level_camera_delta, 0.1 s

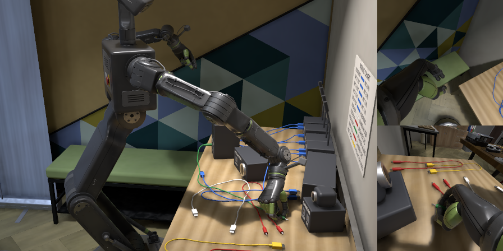R 304 799 1243, 28 91 -31, -71 -2 -71, 0, tips 18 35 106, 19 55 108, 7 44 63, -10 41 57, -21 41 52. L 18 500 2220, 42 84 -35, -33 -22 -92, 20, tips 15 -29 124, 23 -64 125, 6 -64 125, -10 -40 66, -21 -39 59. Base. Camera 794, 0 35 94, 100 0 0

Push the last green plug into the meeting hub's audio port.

R500497500500500500500t501515491i503485490m500500500r499500500l500500500 L500500500500500500501i500500500m500500500r500500500l501500499 B500500500
